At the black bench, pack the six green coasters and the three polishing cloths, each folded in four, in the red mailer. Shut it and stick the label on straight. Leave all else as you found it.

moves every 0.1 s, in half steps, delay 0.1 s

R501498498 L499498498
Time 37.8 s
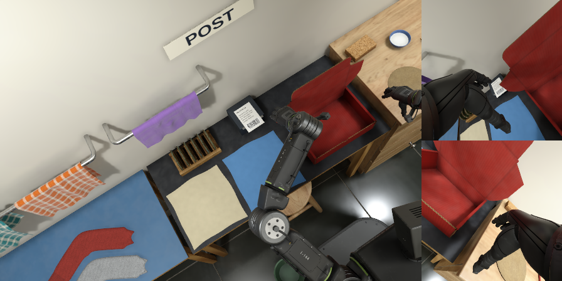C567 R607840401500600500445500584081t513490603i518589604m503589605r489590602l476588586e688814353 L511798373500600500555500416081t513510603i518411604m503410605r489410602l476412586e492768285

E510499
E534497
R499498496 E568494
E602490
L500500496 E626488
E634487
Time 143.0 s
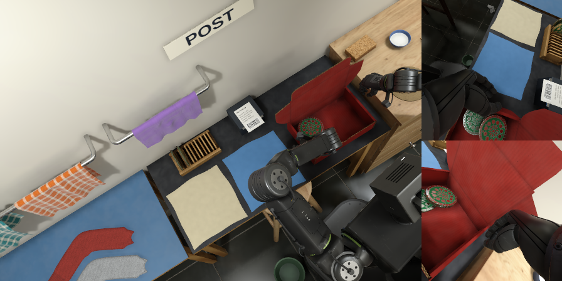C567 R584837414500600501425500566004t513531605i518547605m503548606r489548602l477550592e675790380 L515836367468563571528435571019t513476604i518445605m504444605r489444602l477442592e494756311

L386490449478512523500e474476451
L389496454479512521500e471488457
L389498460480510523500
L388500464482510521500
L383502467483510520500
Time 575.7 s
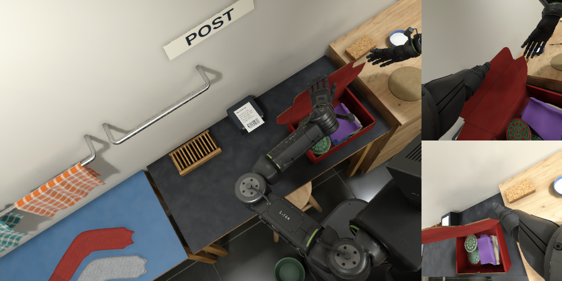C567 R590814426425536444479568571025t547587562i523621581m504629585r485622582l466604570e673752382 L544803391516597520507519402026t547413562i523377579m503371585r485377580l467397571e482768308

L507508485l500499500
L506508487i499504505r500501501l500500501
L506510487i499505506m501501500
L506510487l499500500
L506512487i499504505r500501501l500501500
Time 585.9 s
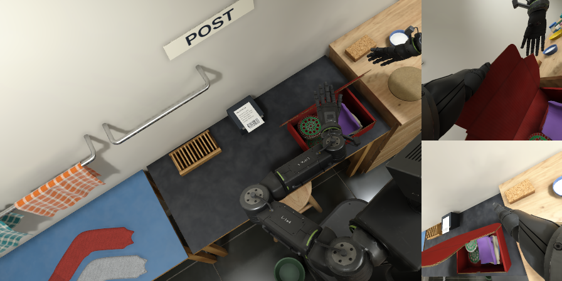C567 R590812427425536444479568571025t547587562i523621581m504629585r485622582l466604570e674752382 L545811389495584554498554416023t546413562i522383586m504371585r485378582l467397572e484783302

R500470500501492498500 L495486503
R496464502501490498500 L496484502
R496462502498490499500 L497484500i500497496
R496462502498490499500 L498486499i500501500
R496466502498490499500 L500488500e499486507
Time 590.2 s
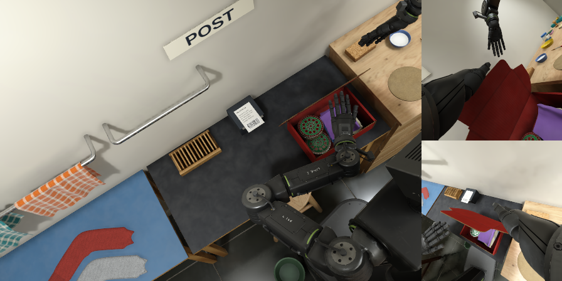C567 R586780421478555419443560556025t547587562i523621581m504629585r485622582l466604570e663736391 L555808377494580559491559420024t546413562i522382585m504371585r485378582l467397572e485785301

R511470451512462495500e495472496 L513548482514514512500
R500478455511464494500 L508548488514514512500
R483488459510470495500 L505546494509510508500
R467496458507478495500 L502546501
R447504454504484498500 L502548507
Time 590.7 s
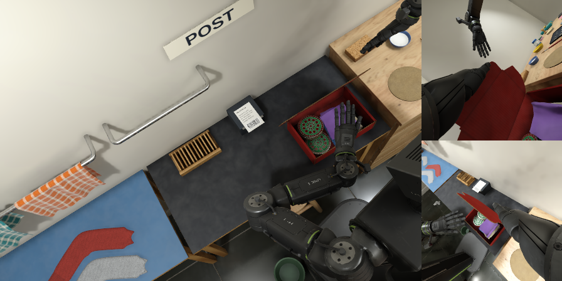C567 R588774412502563422432558545025t547587562i523621581m504629585r485622582l466604570e662730390 L557818374494573568478565427024t546413562i522382585m504371585r485378582l467397572e486790297

R432508447504488498500 L501548511i500501500e514518499
R422510440503490500500 L499548513i500498497e514516502
R420512439504490498500 L497546516e513514503
R427514444503490500500 L496540517i501496495e513514503
R438516452503490500500 L493534520e512510505
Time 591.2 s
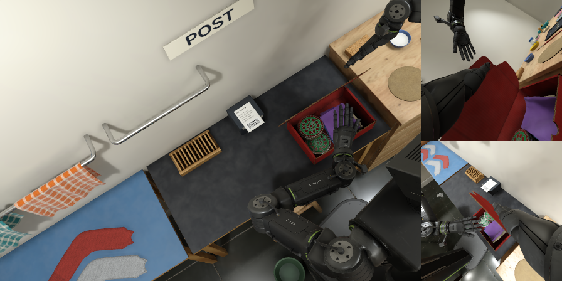C567 R574776401512565425429559539025t547587562i523621581m504629585r485622582l466604570e652720393 L557829377494573568477565428024t546413562i522383585m504371585r485378582l467397572e489794296

R458516463 L492526522e509504505
R474518472502498501500 L490518523e508500507
R487520478502500501500 L488512524e503498508
R491522479 L485510527i500501500e502496510
R493524481 L479508530i500498497e502494510
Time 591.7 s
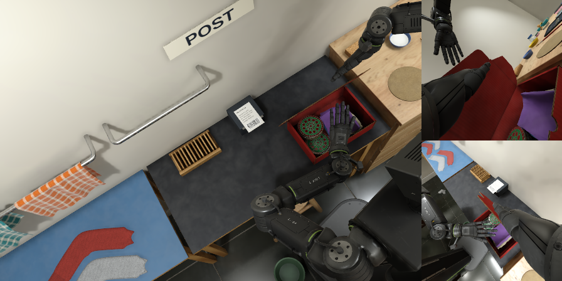C567 R565780395517566426427558536025t547587562i523621581m504629585r485622582l466604570e643716395 L556835382494573568477565428024t546413562i522382584m504371585r485378582l467397572e491796298

R494526482 L478506534e504494511
R496524483 L479506530e504494511
R497522485 L482506527e504496511
R498516487 L486504519e503496508
R498512490 L490502515e503498505
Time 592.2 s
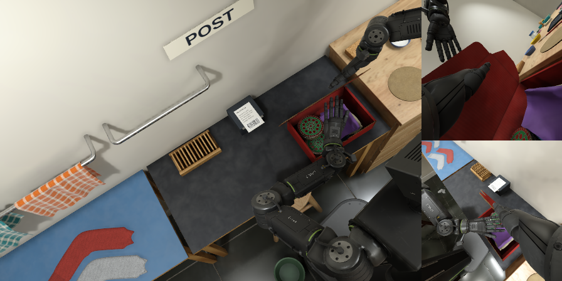C567 R564786391517566427427558536025t547587562i523621581m504629585r485622582l466604570e642717396 L551837390494573568477565428024t546413562i522382585m504371585r485378582l467397572e491795300

R499506492 Le503498503
hold
hold
hold
hold
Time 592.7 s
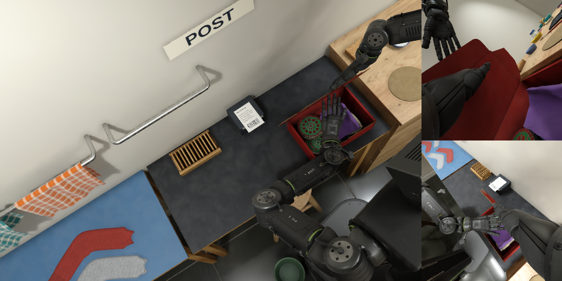C567 R564788390516566427427558536025t547587562i523621581m504629585r485622582l466604570e641717396 L550837392494573568477565428024t546413562i522382585m504371585r485378582l467397572e492794300

R502500494 L499498502
R502500491 L497498503
R505502488 Li500501500
R507502485m500500501 Li500498497
R507504485m500500501
R509506484m500498502r500498502 L498498499500500500500
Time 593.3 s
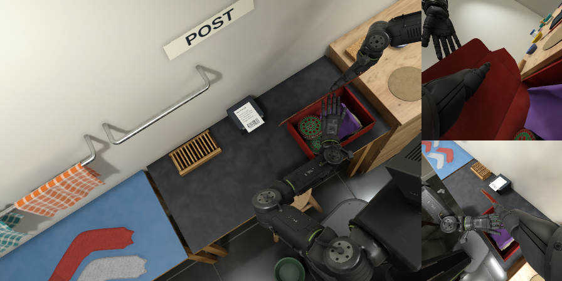C567 R564788389516566427427558536026t547587562i523621581m504631584r485623580l466604570e642717396 L550837392494573568477565428023t546413562i522383586m504371585r486379582l467397572e492794301

R507506485m500499502
R507508485m500498503 Lr498499499
R507508485m500497504r500498503
R507510485m500498502r500498503l500499501 Lr496499498
R507510485m500498503l500499500
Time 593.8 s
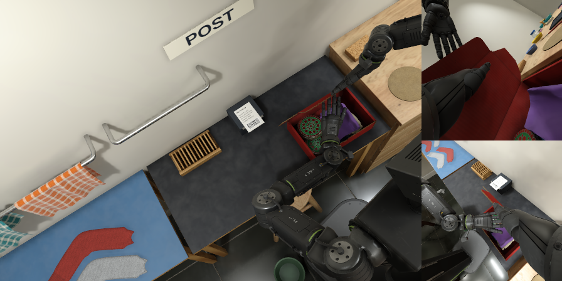C567 R566790386516567427427557537026t547587562i523621581m504631584r485624579l466604570e644718396 L550837392494573569477566428024t546413562i522382585m504371585r488379583l467397572e492794300

R506510484r500496505 Lr495498497
R506510484m500497503l500499501 Lr494497497
R506512484
R507512485r501495506l500498503 Lr493496495
R507512485m500495505l500499502 Lr493497496
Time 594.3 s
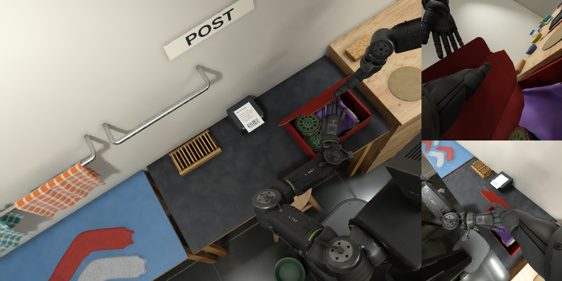C567 R567792385516567427427557537026t547587562i523621581m503630584r484624579l466604571e645718395 L550838392494573568477565428024t546413562i522382585m504371585r488381586l467397572e492794300

R507512485r501494507 Li500501500r492496495
R506512487m500496505l501500500 Li500498497r492495493
R506514487m500495505 Lr491494493l500499499
R506514487r501494507 Lr491492491
R506514487m500496504 Lr491491489
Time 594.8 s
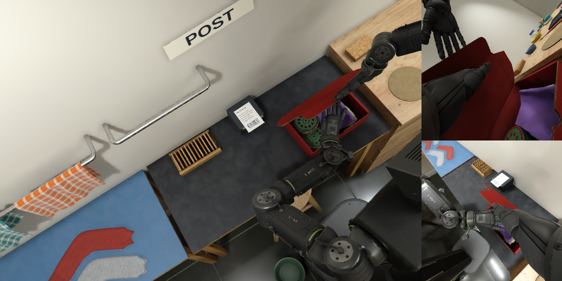C567 R568794383515567427427557537025t547587562i523621581m504628586r485623581l467602573e645719396 L550838392494573568477565428024t546413562i522382585m504371585r486383587l467397572e492794300

R505514488l499502498 Lr492491488l499499498
R505512488m499498503r500494506 Lr493490486l500500499
R504512490 Lr494491487l500501500
Rl499502498 Lr495491487l500500501
Rr499495505 Lr495491486
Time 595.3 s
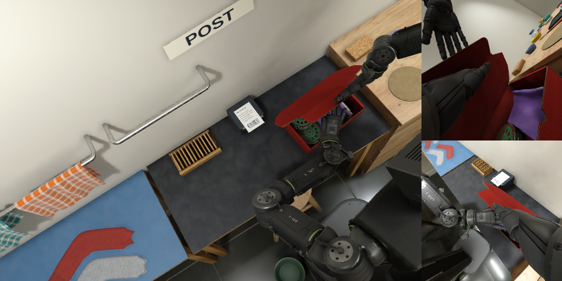C567 R568796382515567428427557537024t547587562i523621581m504627587r486622582l467603572e645719396 L550838392494574568477565428024t546413562i522382585m504371585r484382586l467397571e492794300

Rm498499501 Lr496491487
hold
Rm498500500 Lr496490488
Lr496489487l500500499
R502500494 L500494500l500499498
R501496496m499500500 L500496500r496491488
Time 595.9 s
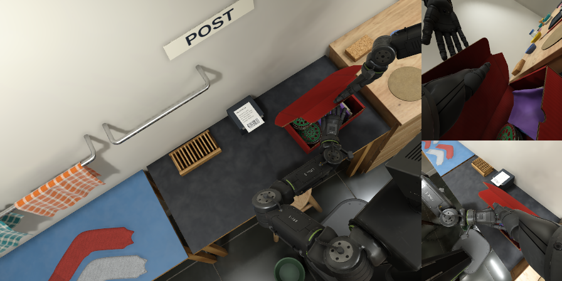C567 R568797382515567428426557537024t547587562i523621581m504628587r485622581l466604571e645720396 L550838392494574567477565427024t546413562i522382585m504371585r485381584l467397572e492794300

R501494496 L500498500i500501500r496491486l500499498
R500492497 L500500497i501498497r496491487
R500490497m499500499 L500500497r496491487
R500488497r499494506 L500502497r496492488
R500486497 L500502497i500497496r496495491
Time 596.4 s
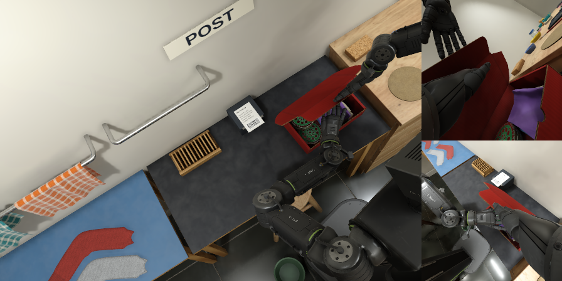C567 R568795383516567427427557537025t547587562i523621581m504628586r485622582l466604571e645719396 L550839392494574568477565427024t546413562i522383585m504371585r485375577l467398573e492795300

R500486497m499499501 L500504494r495496492
R500486497m500501500 L501504493r495498495
R501486496r500495505 L501506493r495499497
R501486496 L502506494r496499498
R501486496 L502506494r497500500
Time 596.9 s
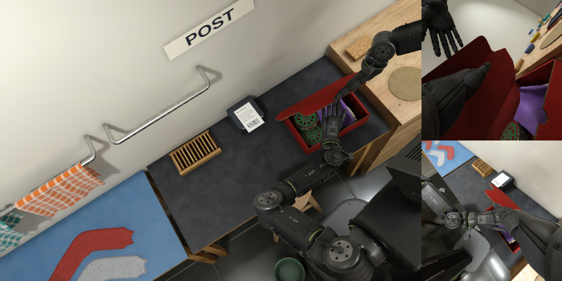C567 R568792383516566427427558536025t547587562i523621581m503629585r484619585l466604571e645719395 L550840392494573568477565428024t546413562i522382585m504371585r484372574l467398573e493796300

R503486497 L502506491r497501501
R504486495m501501499r500502498 L502506491r500503504
R505486494m501499500r500505495 L504504490r503504506
R508486494m500499500 L504504493i500501500r504505507
R507488495m500499500 L504504493i500498497
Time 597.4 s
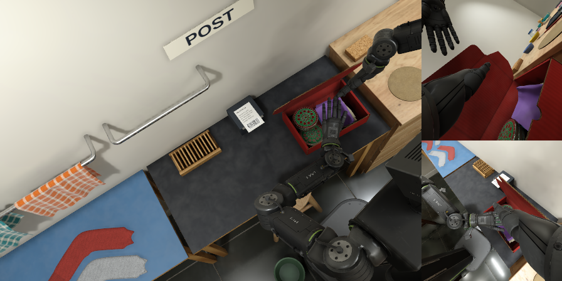C567 R568790383516566427427558536025t547587562i523621581m504629585r485619585l466604571e647718394 L551842391494573568477565428024t546413562i522382584m504371585r482375577l467398573e493797299

R507488495 L502504494e500500503
Re501494496 L502502494e499498504
R502492494 L502500494
hold
hold
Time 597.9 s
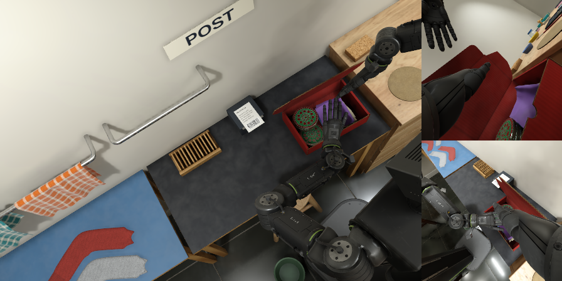C567 R569788383516566427427558536025t547587562i523621581m504628585r485621582l466604571e648718393 L551843390494573568477565428024t546413562i522382585m504371585r485378582l467397573e494798299

hold
R503498500
R509498508499504502500 L501494498
R521496518497510503500 L501488498498498499500
R535494530496516505500 L506480500497498497500
